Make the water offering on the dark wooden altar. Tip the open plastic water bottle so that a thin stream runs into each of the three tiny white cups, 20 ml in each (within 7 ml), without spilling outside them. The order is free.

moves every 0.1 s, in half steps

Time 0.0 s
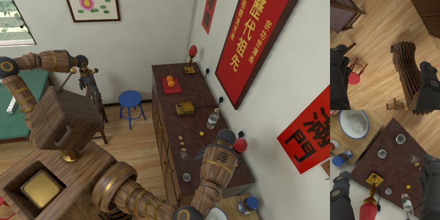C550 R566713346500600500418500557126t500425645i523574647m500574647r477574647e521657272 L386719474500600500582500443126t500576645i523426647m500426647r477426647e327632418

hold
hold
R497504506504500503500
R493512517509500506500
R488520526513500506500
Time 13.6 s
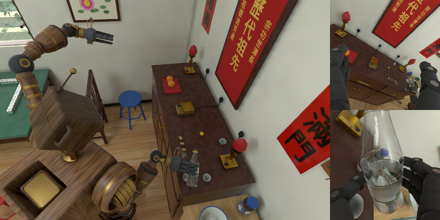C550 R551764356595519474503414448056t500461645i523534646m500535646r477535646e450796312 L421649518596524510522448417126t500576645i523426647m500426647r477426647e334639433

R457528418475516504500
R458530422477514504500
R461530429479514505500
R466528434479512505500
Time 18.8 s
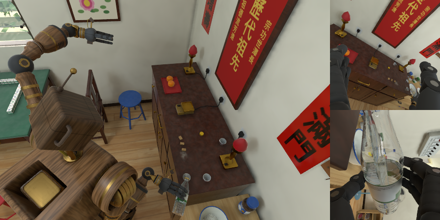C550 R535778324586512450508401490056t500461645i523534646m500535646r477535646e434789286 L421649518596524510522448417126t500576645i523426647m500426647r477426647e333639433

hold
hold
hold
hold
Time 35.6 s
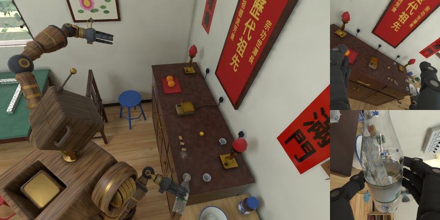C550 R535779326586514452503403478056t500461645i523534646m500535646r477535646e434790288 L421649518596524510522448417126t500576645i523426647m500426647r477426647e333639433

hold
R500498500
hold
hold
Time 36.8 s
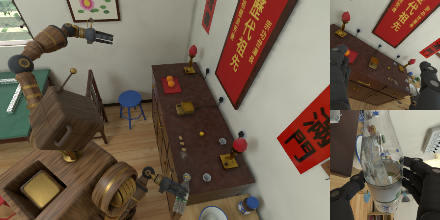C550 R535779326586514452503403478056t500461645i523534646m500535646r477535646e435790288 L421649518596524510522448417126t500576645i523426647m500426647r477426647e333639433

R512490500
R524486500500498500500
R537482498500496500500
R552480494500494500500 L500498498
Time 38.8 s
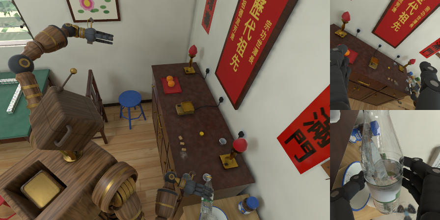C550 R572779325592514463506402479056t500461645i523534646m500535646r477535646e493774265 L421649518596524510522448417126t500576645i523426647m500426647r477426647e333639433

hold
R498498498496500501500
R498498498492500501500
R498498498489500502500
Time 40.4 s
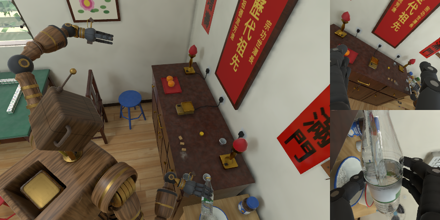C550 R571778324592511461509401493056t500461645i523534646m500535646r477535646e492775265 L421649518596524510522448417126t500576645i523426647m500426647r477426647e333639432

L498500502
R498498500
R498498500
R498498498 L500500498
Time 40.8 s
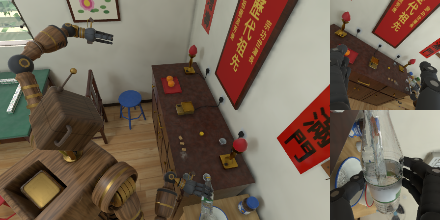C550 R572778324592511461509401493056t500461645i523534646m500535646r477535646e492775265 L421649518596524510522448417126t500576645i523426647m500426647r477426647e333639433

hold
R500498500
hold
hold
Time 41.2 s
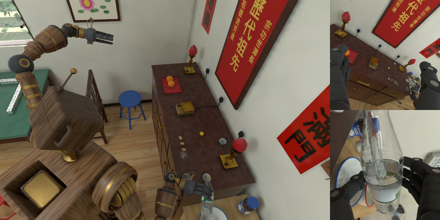C550 R572778324592511461509401493056t500461645i523534646m500535646r477535646e492775265 L421649518596524510522448417126t500576645i523426647m500426647r477426647e333639433

hold
hold
R500498500498500500500
hold
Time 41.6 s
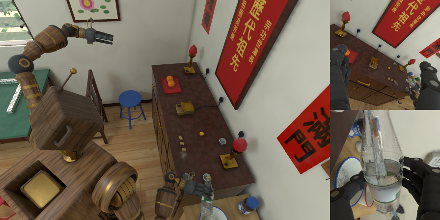C550 R572778324592511461509401493056t500461645i523534646m500535646r477535646e492775265 L421649518596524510522448417126t500576645i523426647m500426647r477426647e333639433

R498498500 L498498500
hold
hold
hold
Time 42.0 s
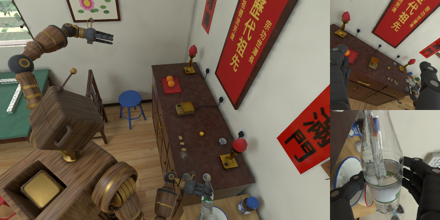C550 R572778324592511461509401494056t500461645i523534646m500535646r477535646e492775265 L421649518596524510522448417126t500576645i523426647m500426647r477426647e333639433

hold
hold
hold
hold
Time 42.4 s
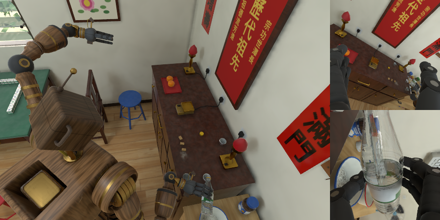C550 R572778324592511461509401494056t500461645i523534646m500535646r477535646e492775265 L421649518596524510522448417126t500576645i523426647m500426647r477426647e333639433

hold
hold
hold
hold
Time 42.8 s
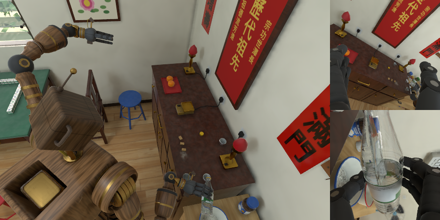C550 R572778324592511461509401494056t500461645i523534646m500535646r477535646e492775265 L421649518596524510522448417126t500576645i523426647m500426647r477426647e333639433

hold
hold
hold
hold
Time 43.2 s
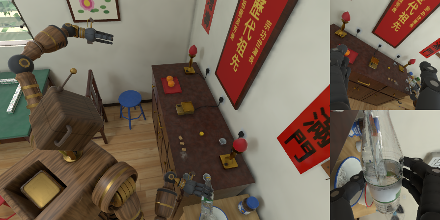C550 R572778324592511461509401494056t500461645i523534646m500535646r477535646e492775265 L421649518596524510522448417126t500576645i523426647m500426647r477426647e333639433

hold
hold
hold
hold
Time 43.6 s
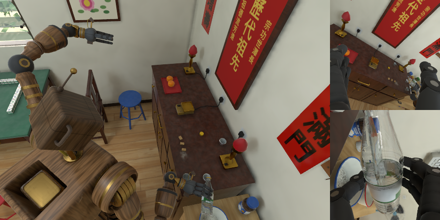C550 R572778324592511461509401494056t500461645i523534646m500535646r477535646e492775265 L421649518596524510522448417126t500576645i523426647m500426647r477426647e333639433

hold
hold
hold
R500498500504500499500
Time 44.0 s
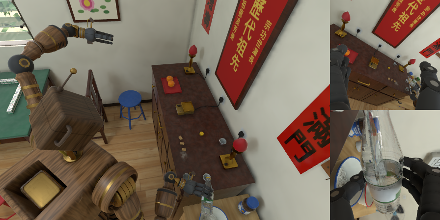C550 R572778324592511461509401494056t500461645i523534646m500535646r477535646e492775265 L421649518596524510522448417126t500576645i523426647m500426647r477426647e333639433

R500500500511500498500
R500500500514500498500
R500498502514500498500
R499498504512500498500
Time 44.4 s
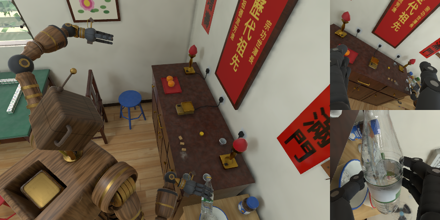C550 R572779325592513462508402484056t500461645i523534646m500535646r477535646e493774265 L421649518596524510522448417126t500576645i523426647m500426647r477426647e333639433

R499498504509500497500
hold
hold
hold
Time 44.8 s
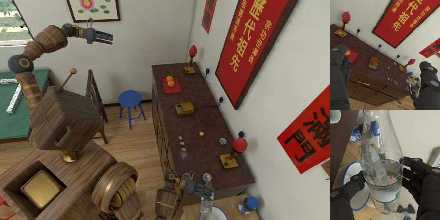C550 R572779325592514463506402480056t500461645i523534646m500535646r477535646e493775265 L421649518596524510522448417126t500576645i523426647m500426647r477426647e333639433

hold
hold
hold
hold
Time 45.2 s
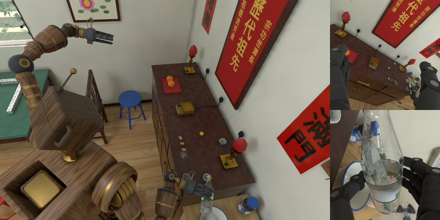C550 R572779325592514463506402480056t500461645i523534646m500535646r477535646e493775265 L421649518596524510522448417126t500576645i523426647m500426647r477426647e333639433

hold
hold
hold
hold
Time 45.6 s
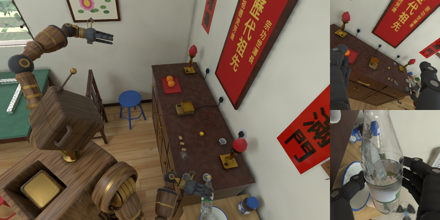C550 R572779325592514463506402480056t500461645i523534646m500535646r477535646e493775265 L421649518596524510522448417126t500576645i523426647m500426647r477426647e333639433

R501494504
R503488509502500502500
R505480517501502504500
R510470526501502506500
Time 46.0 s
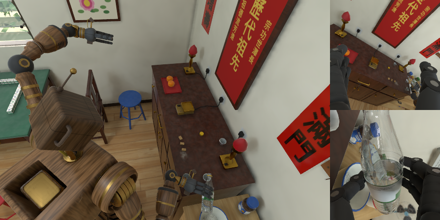C550 R573776327591515462508402479056t500461645i523534646m500535646r477535646e494775268 L421649518596524510522448417126t500576645i523426647m500426647r477426647e333639433

R515462535503504509500
R519456546502506511500
R525452561502508514500
R529448572503508517500
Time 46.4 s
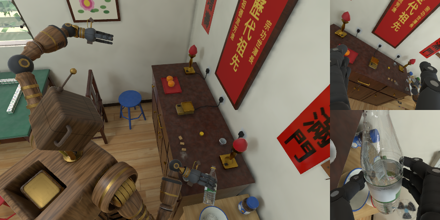C550 R577767337588524459515404477056t500461645i523534646m500535646r477535646e499781285 L421649518596524510522448417126t500576645i523426647m500426647r477426647e333639433

R532452578505508517500
R535460583507508519500
R537474587507508521500
R536484589507510519500
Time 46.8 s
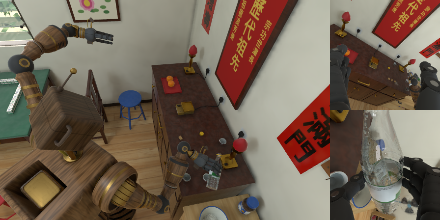C550 R585760356580539454528408471056t500461645i523534646m500535646r477535646e505783318 L421649518596524510522448417126t500576645i523426647m500426647r477426647e333639432

R536498589509510520500
R536512589509508520500
R535524585509508518500
R532534578512508516500
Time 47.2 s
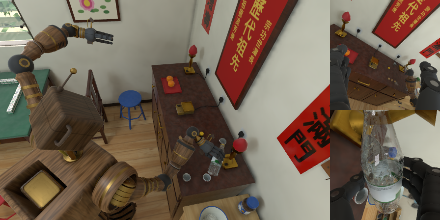C550 R593763376569553451539416463056t500461645i523534646m500535646r477535646e508773344 L421649518596524510522448417126t500576645i523426647m500426647r477426647e333639432

R529542570510508516500
R528548563508506515500
R524546552508504511500
R518542541509504509500
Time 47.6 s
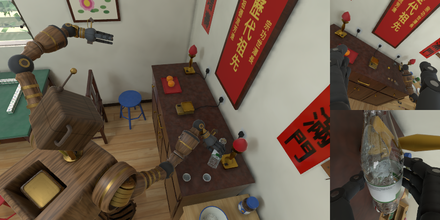C550 R599773390560563451545423456056t500461645i523534646m500535646r477535646e511763357 L421649518596524510522448417126t500576645i523426647m500426647r477426647e333639433

R513534531507504507500
R511526522505502505500
R506516515
R503510509502500502500
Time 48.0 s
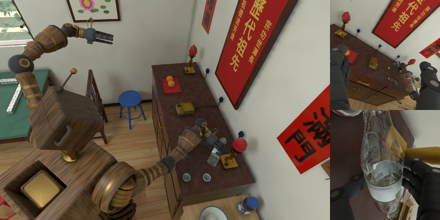C550 R601779396556567452547426452056t500461645i523534646m500535646r477535646e513757361 L421649518596524510522448417126t500576645i523426647m500426647r477426647e333639433

hold
hold
hold
hold
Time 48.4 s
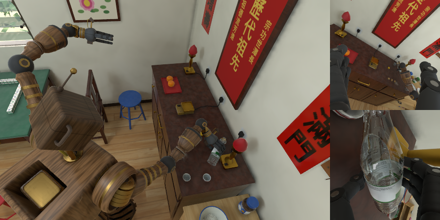C550 R602780396556568452548427452056t500461645i523534646m500535646r477535646e513757362 L421649518596524510522448417126t500576645i523426647m500426647r477426647e333639433

hold
hold
hold
hold
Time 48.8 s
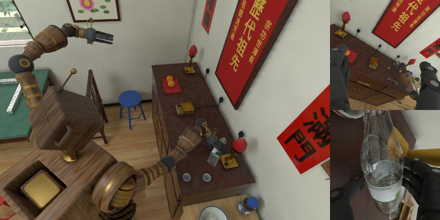C550 R602780396556568452548427452056t500461645i523534646m500535646r477535646e513757362 L421649518596524510522448417126t500576645i523426647m500426647r477426647e333639433

hold
R498498500498502502500
R498498500495502503500
R496496499491500507500
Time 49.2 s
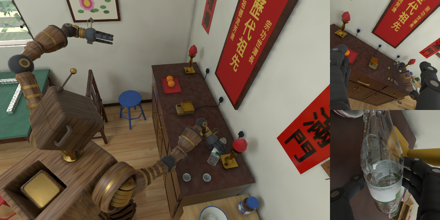C550 R602780396555568451548427452056t500461645i523534646m500535646r477535646e513756362 L421649518596524510522448417126t500576645i523426647m500426647r477426647e333639433

R496496499489498506500
R498496500491500507500
R498498498491500507500
R498498500493500505500
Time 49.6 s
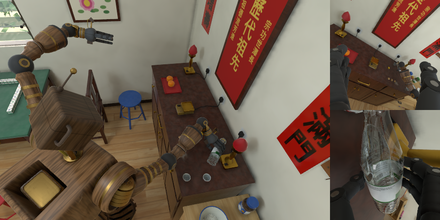C550 R601780396551567446552426458056t500461645i523534646m500535646r477535646e514752365 L421649518596524510522448417126t500576645i523426647m500426647r477426647e333639433

R498498500495500503500
hold
R500496500
hold
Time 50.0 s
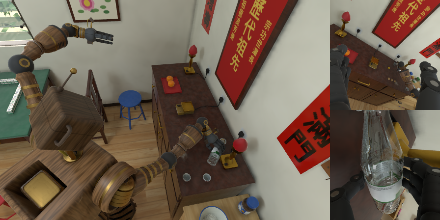C550 R601780396550566444553426460056t500461645i523534646m500535646r477535646e514751366 L421649518596524510522448417126t500576645i523426647m500426647r477426647e333639433

hold
hold
hold
hold
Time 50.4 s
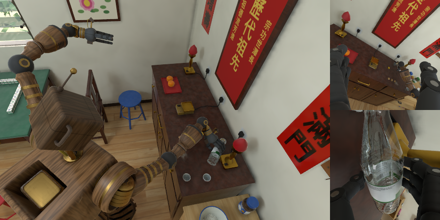C550 R601780396550566445553426460056t500461645i523534646m500535646r477535646e514751366 L421649518596524510522448417126t500576645i523426647m500426647r477426647e333639433

hold
hold
hold
hold
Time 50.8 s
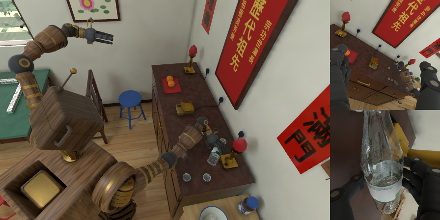C550 R601780396550566445553426460056t500461645i523534646m500535646r477535646e514751366 L421649518596524510522448417126t500576645i523426647m500426647r477426647e333639433

hold
hold
hold
hold
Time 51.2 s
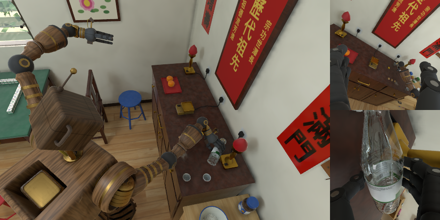C550 R601780396550566445553426460056t500461645i523534646m500535646r477535646e514751366 L421649518596524510522448417126t500576645i523426647m500426647r477426647e333639433

hold
hold
hold
hold
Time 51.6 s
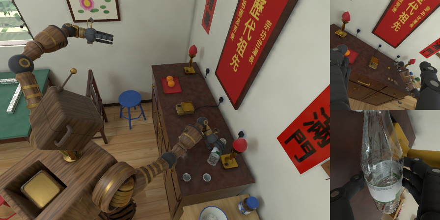C550 R601780396550566445553426460056t500461645i523534646m500535646r477535646e514751366 L421649518596524510522448417126t500576645i523426647m500426647r477426647e333639433

hold
hold
R498498500498500502500
hold
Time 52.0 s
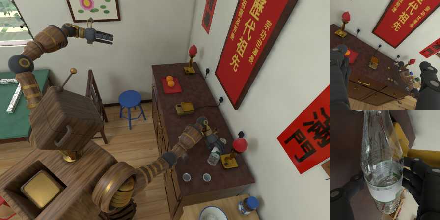C550 R601780396550566444554426460056t500461645i523534646m500535646r477535646e514750366 L421649518596524510522448417126t500576645i523426647m500426647r477426647e333639433

R498496500500500500500
hold
hold
R500498498
